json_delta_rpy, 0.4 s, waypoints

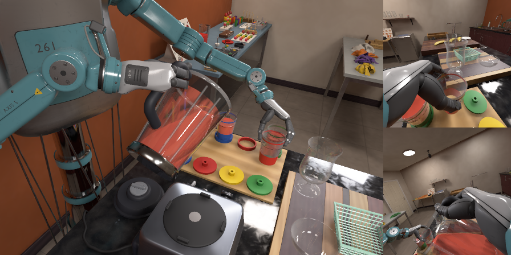R 463 76 425, 2 91 -42, 97 8 21, 0, tips 45 53 117, 21 40 66, 5 40 65. L 564 427 138, 21 -57 -79, -94 -35 0, 66, tips 15 -6 124, 21 -88 126, 4 -86 125. Base. Camera 793 -310 651, -51 65 -56, 76 64 5

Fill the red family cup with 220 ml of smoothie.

{"right": {"position": {"x": -1.2, "y": -0.8, "z": 2.0}, "rotation": {"roll": -1.3, "pitch": -0.3, "yaw": 0.0}, "thumb": {"thumb_x": -19.6, "thumb_y": 15.3, "thumb_z": -6.2}, "index": {"index_x": 0.1, "index_y": 3.1, "index_z": -2.6}, "middle": {"middle_x": 0.2, "middle_y": 2.3, "middle_z": -2.9}}, "left": {"position": {"x": -30.3, "y": -69.3, "z": 53.7}, "rotation": {"roll": -0.3, "pitch": -0.1, "yaw": 1.7}, "grip": 0.54, "thumb": {"thumb_x": 1.0, "thumb_y": -18.0, "thumb_z": -1.0}, "index": {"index_x": -0.4, "index_y": 13.4, "index_z": -0.2}, "middle": {"middle_x": 0.2, "middle_y": 7.4, "middle_z": -0.8}}}
